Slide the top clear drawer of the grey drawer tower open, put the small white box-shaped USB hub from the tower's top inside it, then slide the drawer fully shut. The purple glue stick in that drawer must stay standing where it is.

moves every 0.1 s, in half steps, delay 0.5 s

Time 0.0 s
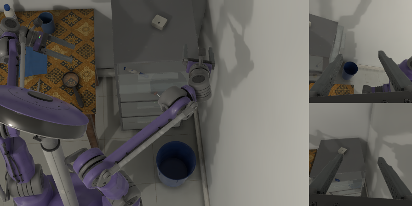C566 R552828453505546588599506491080e469806332 L435856459591539486505456410080e397808368

hold
R500502500501498498500 L504502501502502501500
R500508500501496496500 L509504505506506502500
R497516501502494492500 L517510512513510506500
R497526501506490487495 L524514518520514509500
R496534501507486483500 L529518520524518510500
R494538500509484480492 L534520524526522510500
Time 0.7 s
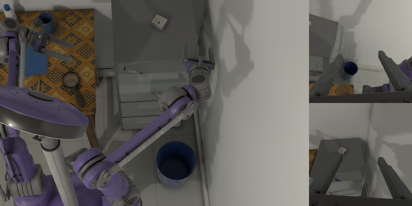C566 R552828453505546588599505491080e469806332 L435856459591539486505457410080e397808368

R493542502509482478500 L536520526528522511500
R495544503509482478500 L534520526528522511500
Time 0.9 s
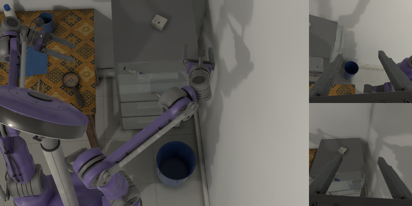C566 R552829453505546589600504492080e469806332 L436857459590540485503458409080e397808368

R495542503509482480500 L534520524528522511500
R493542502509482480495 L536522524528522511500
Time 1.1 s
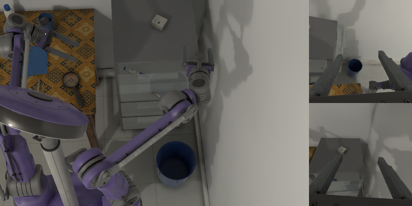C566 R552832453503543590600498497075e469806332 L440859462587546483498467405080e397809370

R494542500507480477500 L536520526528522511500
R494544500507482477500 L533520527528522511500
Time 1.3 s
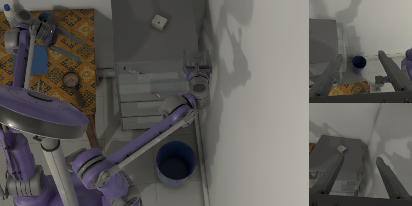C566 R551837453501539592599490504072e468806332 L443861464583551480491477403080e398810374

R493544502509482480500 L533520527528520511500
R493544502509482480495 L536520526529520509500
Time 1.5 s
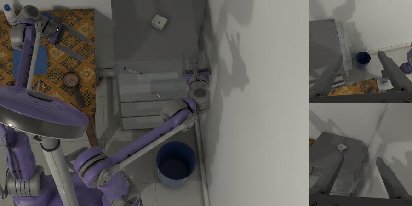C566 R551842454497536593598481510072e469806333 L447863467579557479483487402080e399812377

R494544500509482478500 L536520526529522509500
R492542499509482478500 L533520527528522511500
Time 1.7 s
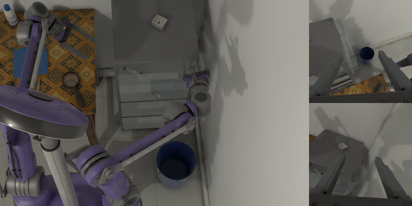C566 R550847454494533594595473516067e471805334 L451866470575563478475497403080e400813379

R494544500507482477500 L533518527528522511500
R494544500507480477495 L535520528528522511500
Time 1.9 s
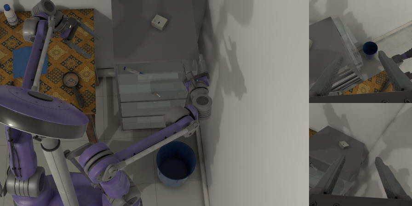C566 R549851454490531595591464521067e473805336 L455868473570568479467506406080e401814382

R494544500509480480500 L535520528528520511500
R494544500509482480500 L535520528528520511500
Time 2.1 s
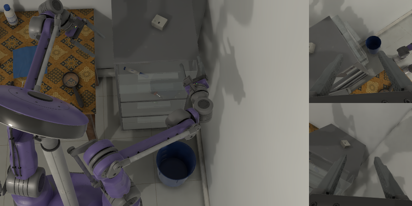C566 R548856454485528595586456526062e476805339 L459870476566573481459514410080e403816384

R492544499509482478500 L534518530528522511500
R492544499507482477495 L534518530528522511500
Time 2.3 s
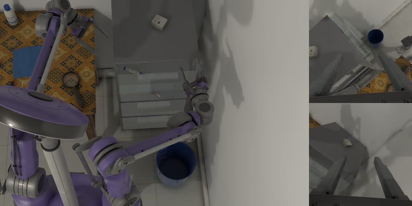C566 R548860454482526595581450529062e480805341 L462872478562577483452520414080e405817387

R493544502507482479500 L534518530528522511500
R492544499509482480500 L534518530528522511500
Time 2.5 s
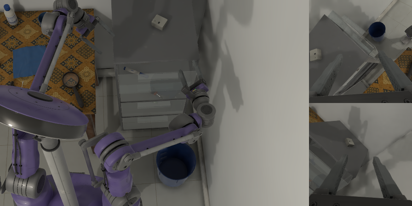C566 R547866454476524594572440534057e484805345 L467874482556582487442528423080e407819389

R492544499509482478500 L534518530529522509500
R494546500507480477500 L535518528529522509500
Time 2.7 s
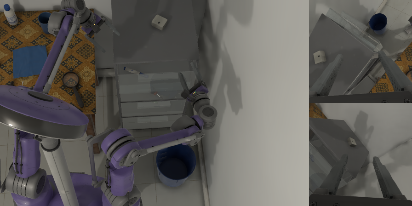C566 R546871454472523593565433536057e489805348 L470877486551585492435533432080e409820390

R494546500507480477500 L537516529530522512500
R494546500509482478500 L536516531530520512500
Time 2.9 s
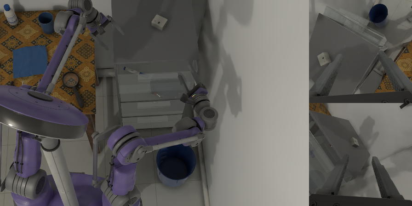C566 R545875454469523592558428538052e493806351 L473878488548588496429536439080e412822392

R492544499509482480500 L534518530528520511500
R492544499509482480500 L534518530528522511500
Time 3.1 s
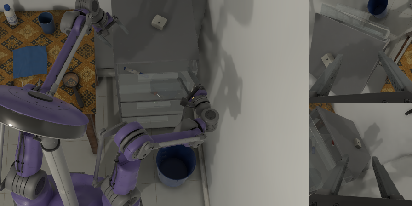C566 R544881454463522590547421538052e498808355 L478881492543590502421539452080e414824393

R493546502507482477500 L536516532528522511500
R493546502507482477500 L536516531528522511500
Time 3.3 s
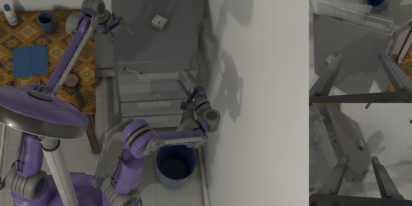C566 R543886454458522588537416539052e503809358 L482883496540591509416540464080e416825394

R493546502509482478500 L536516531528522511500
R492544504509482478500 L536516531529522509500
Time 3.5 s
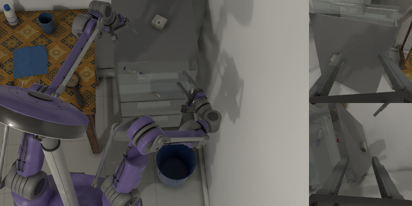C566 R543891454454522586527411538052e507812361 L486884499537592516412540475080e419826395

R492546506507482477500 L536516531529522509500
R491546508507480479500 L536516531528522511500
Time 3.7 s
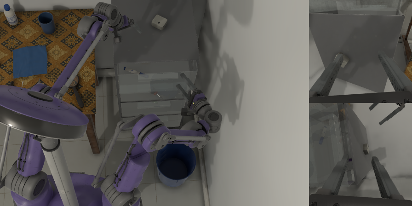C566 R542896454450523583517408536052e511814364 L490886503534591523408538487080e421827396

R492542512508484482500 L536516531528520511500
R491538514507488485500 L536518531528522511500
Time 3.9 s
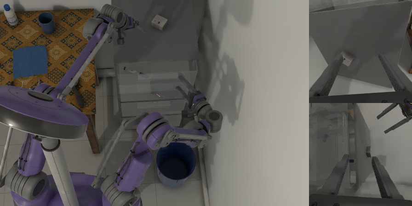C566 R541901454446525581507406534052e515816367 L494888506533590529406534499080e423829396

R491530516503492490500 L534516530528522511500
R493522517 L534516532528522511500
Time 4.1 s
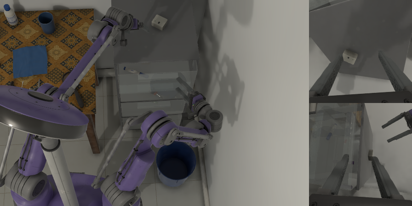C566 R540906455443527578496405530052e518819370 L498890510532588536405530511080e425830397

R496512513 L534518530529522509500
L531518527527520509500
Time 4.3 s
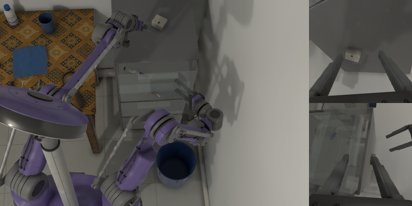C566 R539911456440529574487405527052e521822373 L502892513531585543405524522080e427832398

L524518524518514508500
L518520523
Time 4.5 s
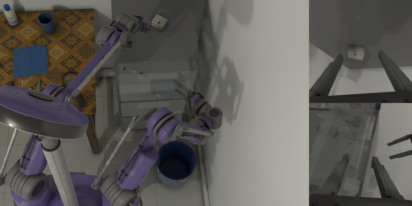C566 R538915457438530573481405523052e523825375 L506894517532581549407517532080e429834399

R500500500 L512516516
hold
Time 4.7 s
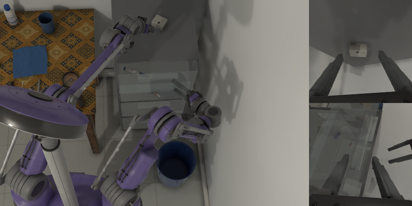C566 R537917459438531572480405523052e524826377 L510896520533577555410509542080e431836400

hold
hold
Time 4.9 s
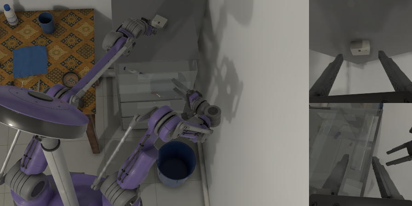C566 R537918459438531572480405523052e524827377 L513898523534573559413502549080e433838400

hold
R496504511 L504512508500498500500
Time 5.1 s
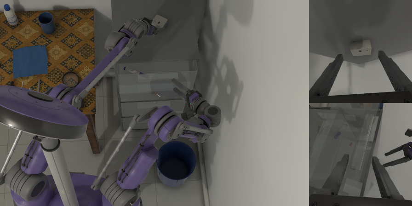C566 R537917459438531572480405524052e524827377 L515900525534572560413500550080e435842402

R490508524 L508524515
R486514536 L512532523497496501500
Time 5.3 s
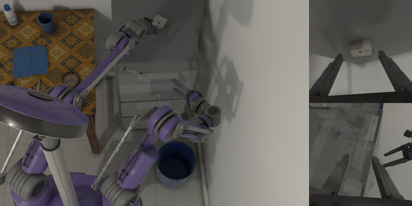C566 R537918459438531572480405524052e524827377 L515900526534572560413500550080e435843403

R483516539500500500488 L514536528497496501491
R487512534 L514532523
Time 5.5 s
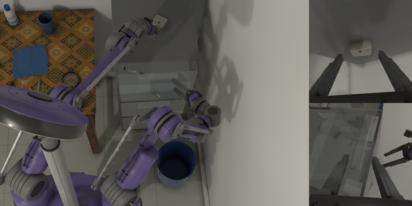C566 R537917459438531572480405524052e524827377 L515900526534572560413500550080e435843403

R490508524 L509522518
R494504511 L504510508
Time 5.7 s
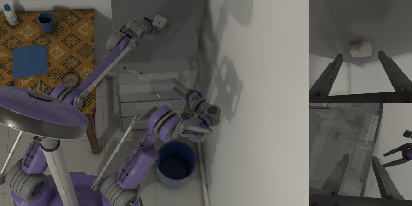C566 R537918461438531572480405524052e524827378 L516902527534572560413500549080e436844404

hold
R500500500 L500500500
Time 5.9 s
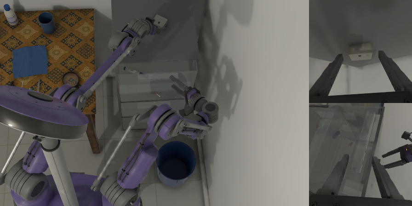C566 R535920465438531572480405524052e524828380 L517906529532573560412500547080e438849406

R500500500500500500474 L500500500500500500479
hold
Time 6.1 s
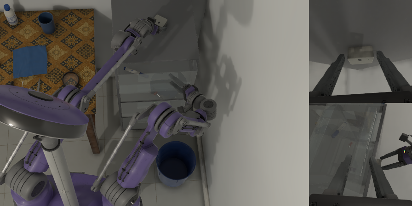C566 R533921469438531572480405524040e523830382 L518909532532573560412500547071e440855408

hold
hold
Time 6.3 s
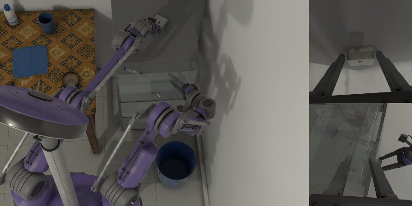C566 R533921470438531572480405524040e523830382 L519910533532573560412500547071e440858409

hold
R499494491
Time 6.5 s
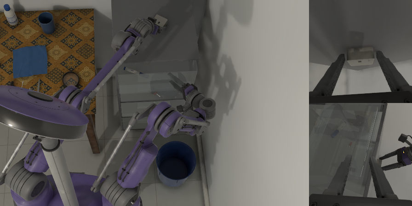C566 R533921470438531572480405524040e523830382 L519910533532573560412500547064e440858409

R500494479
R503494459
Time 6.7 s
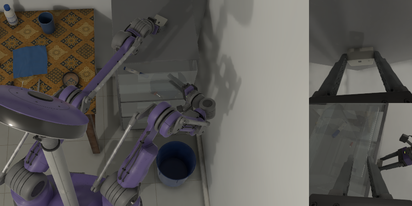C566 R533922470438531572480405524028e523830383 L519910533532573560412500547059e440858409

R504494442 L499498497
R506494428 L499490497
R507494414 L498478493
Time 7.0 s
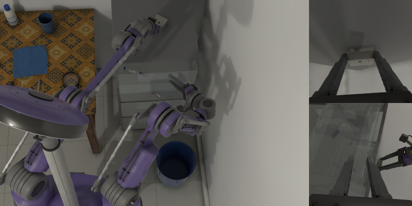C566 R533922470438531572480405524028e524831383 L519910533532573560412500547059e440858409

R507494406 L497462482
R508494402 L498452468
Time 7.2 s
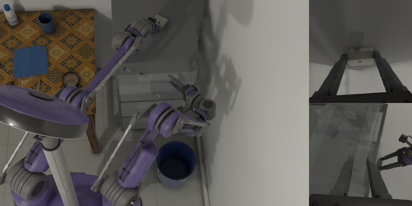C566 R533922468438531572480405524028e524830382 L519910533532573560412500547059e440858409

R508494402 L501458446
R510494404 L504470428
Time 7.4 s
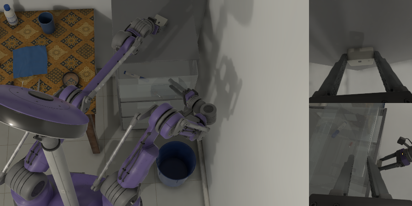C566 R534922464438531572481405524028e525829380 L519910533532573560412500547059e440858409

R509494406 L508482416
R510494411 L508492416
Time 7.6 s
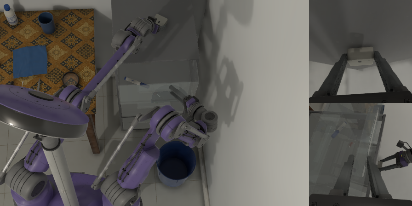C566 R534922455438531572481405524028e526828377 L519909533532573560412500547059e440857409

R508494423 L507496425
R508494437 L508496437
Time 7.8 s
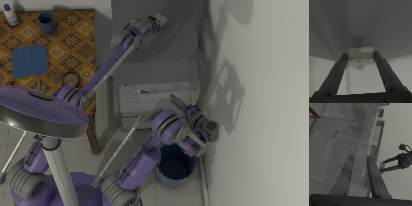C566 R536922442438530572481405524028e527826373 L519903529532573560412500547059e439851406

R506494456 L504496455
R505494472 L503498470
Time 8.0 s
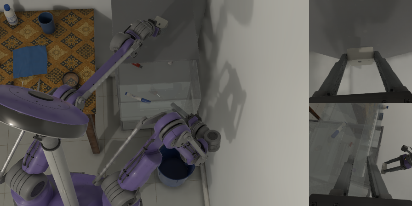C566 R537922432438530572481405524028e529825370 L519899521532573560412500547059e437842401

R504494487 L500500485
hold
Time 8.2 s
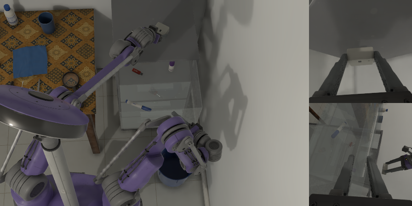C566 R537922422438530572481405524028e532825366 L520899512532573560412500547059e435834395

R503494499
hold
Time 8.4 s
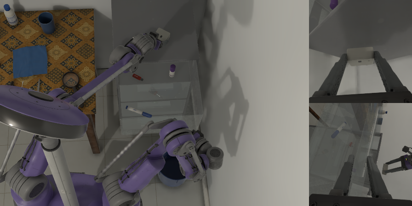C566 R538922415438530572481405524028e533825363 L521898505532573560412500547059e433830391

L499498497500498500500
L497498484500496500500
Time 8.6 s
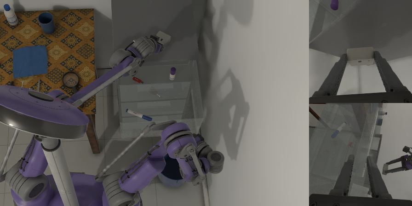C566 R538922412438530572481405524028e534825362 L522898501532573560412500547059e433828390

L496498467500494500500
L493498443500488500500
L488500420500480500500
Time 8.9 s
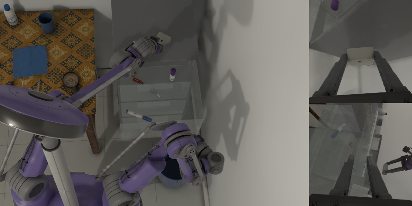C566 R538922411438530572481405524028e534825362 L522898501532573560412500547059e433828389

L484502405500478500500
L484506400500476500500
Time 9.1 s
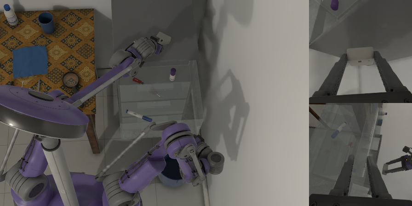C566 R538922411438530572481405524028e534825362 L522898501532573560412500547059e433828389

L485528409500476500500
L487556431499476502500
